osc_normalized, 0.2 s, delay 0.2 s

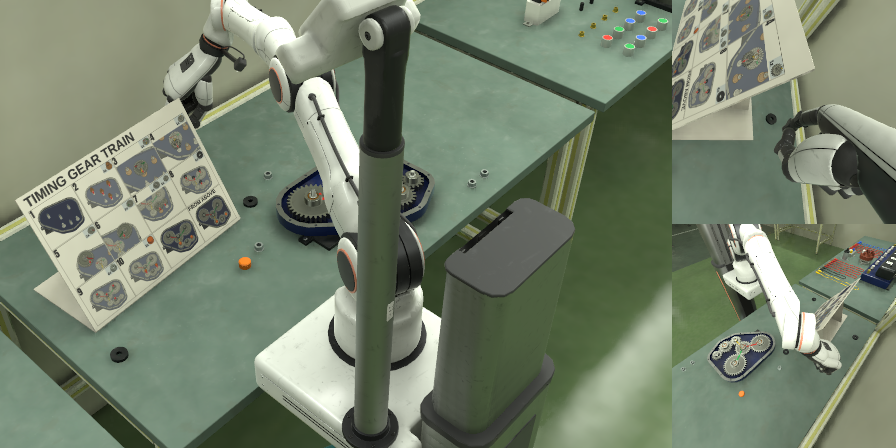R 777 -215 129, -1 -19 -98, 51 84 -17, 0, tips 46 111 134, 41 156 172, 8 57 91, -14 54 83, -31 53 77. Base. Camera -576 793 1322, 50 -54 -67, -73 -68 0

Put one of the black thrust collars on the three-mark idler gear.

[0.061, 0.159, -0.175, -0.023, 0.003, 0.119, 1.00, 0.000, 0.000, 0.000, 0.000, 0.000, 0.000, 0.000, 0.000, 0.000, 0.000, 0.000, 0.000, 0.000, 0.000, 0.000, 0.000, 0.000, 0.000]
